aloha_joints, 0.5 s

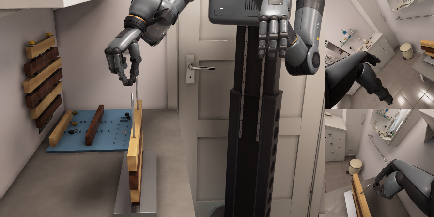R joints 43 21 -33 87 14 -84 60, 692 -97 387, 3 13 -99, 96 -28 0, 6, tips 16 29 124, 25 59 126, 6 44 67, -13 41 60. L joints 20 8 -12 128 -10 -115 30, 509 216 464, 0 0 -100, -94 -33 0, 96, tips 17 13 122, 29 -106 123, 6 -107 125, -18 -107 121. Torso joints 897. Camera 1424 490 627, -79 -51 -33, -54 84 -2
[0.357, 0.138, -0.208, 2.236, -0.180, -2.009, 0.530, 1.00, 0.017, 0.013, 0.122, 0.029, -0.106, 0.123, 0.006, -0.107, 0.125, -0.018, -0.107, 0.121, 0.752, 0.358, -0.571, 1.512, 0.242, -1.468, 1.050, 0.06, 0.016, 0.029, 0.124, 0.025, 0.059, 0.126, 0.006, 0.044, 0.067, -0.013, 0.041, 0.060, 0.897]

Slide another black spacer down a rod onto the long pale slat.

[0.356, 0.138, -0.205, 2.235, -0.177, -2.008, 0.529, 1.00, 0.017, 0.013, 0.122, 0.029, -0.106, 0.123, 0.006, -0.107, 0.125, -0.018, -0.107, 0.121, 0.780, 0.324, -0.595, 1.444, 0.229, -1.431, 1.065, 0.00, 0.019, 0.036, 0.123, 0.024, 0.052, 0.123, 0.006, 0.044, 0.067, -0.013, 0.041, 0.060, 0.897]
